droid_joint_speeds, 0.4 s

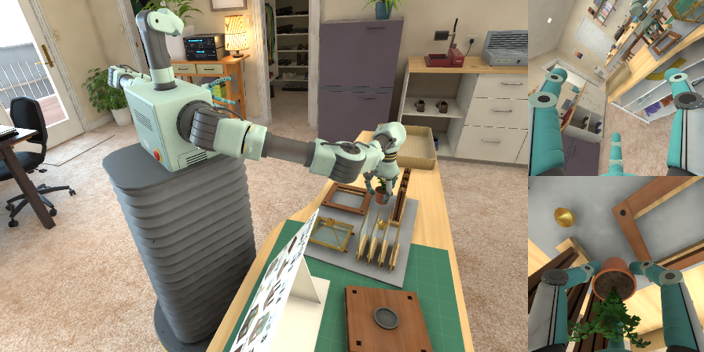R joints 66 49 -68 65 -138 101 110, 573 -439 83, 5 0 -100, 62 79 3, 50, tips 0 -34 146, 27 15 146, -30 18 146. L joints 47 99 -68 118 2 41 123, 420 326 335, 57 -81 -13, -79 -50 -36, 142, tips 0 82 147, 71 -41 147, -71 -41 147. Torso joints 336. Base. Camera -286 -900 740, 50 69 -52, 78 -62 -7

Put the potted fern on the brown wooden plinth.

[0.48, 0.13, -0.15, 0.20, -0.03, 0.51, -0.16, 0.75, 0.000, 0.000, 0.000, 0.000, 0.000, 0.000, 0.000, -0.003, 0.000, 0.00, 0.00, 0.00, 0.00, 0.00, 0.00, 0.00, 0.00, 0.000, 0.000, 0.000, 0.000, 0.000, 0.000, 0.000, 0.000, 0.000, 0.000, 0.000, 0.000, 0.000]
